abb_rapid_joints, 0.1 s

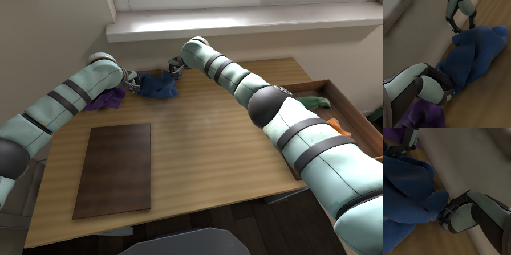R joints 83 21 -49 36 72 -52 16, 756 -76 11, 7 0 -100, 90 44 7, 2, tips 13 34 102, 18 47 104, 4 51 104. L joints 72 30 -47 66 61 -68 47, 698 86 10, 3 -2 -100, -95 31 -3, 1, tips 14 -35 101, 18 -48 103, 4 -51 103. Torso joints 154. Base. Camera 199 -15 492, 53 -14 -84, -18 -98 5
T_ROB_R: MoveAbsJ [82.9,20.7,-49.1,35.8,71.7,-52.5,16.0], vmax, fine, tool0;
T_ROB_R: g_MoveTo 2.5;
T_ROB_R: Set_thumb [12.7,33.8,102.0];
T_ROB_R: Set_index [17.7,47.0,103.6];
T_ROB_R: Set_middle [3.8,50.9,103.8];
T_ROB_L: MoveAbsJ [72.2,30.2,-47.2,66.4,61.1,-68.2,47.1], vmax, fine, tool0;
T_ROB_L: g_MoveTo 1.2;
T_ROB_L: Set_thumb [14.0,-35.5,101.3];
T_ROB_L: Set_index [17.9,-47.9,103.1];
T_ROB_L: Set_middle [3.7,-50.5,103.1];
Set_torso [154.3];
Set_base [0.0,0.0,0.0];

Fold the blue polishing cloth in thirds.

T_ROB_R: MoveAbsJ [83.3,19.8,-49.0,33.7,71.9,-51.7,14.6], vmax, fine, tool0;
T_ROB_R: g_MoveTo 0.0;
T_ROB_R: Set_thumb [13.4,37.4,100.8];
T_ROB_R: Set_index [17.7,44.4,102.7];
T_ROB_R: Set_middle [3.8,49.9,103.8];
T_ROB_L: MoveAbsJ [72.3,29.8,-47.3,65.5,60.9,-67.6,46.6], vmax, fine, tool0;
T_ROB_L: g_MoveTo 0.0;
T_ROB_L: Set_thumb [14.0,-37.4,101.3];
T_ROB_L: Set_index [16.9,-45.4,103.1];
T_ROB_L: Set_middle [3.7,-50.8,103.6];
